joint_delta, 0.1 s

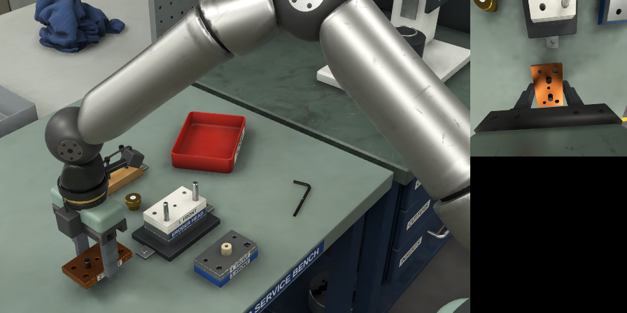R joints 8 50 37 90 -36 52 -48, 591 166 43, 0 0 -100, -100 0 0, 56. Torso joints 571. Camera -35 583 741, 53 -63 -58, -77 -64 0

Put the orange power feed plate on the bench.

R493517487504489477507483
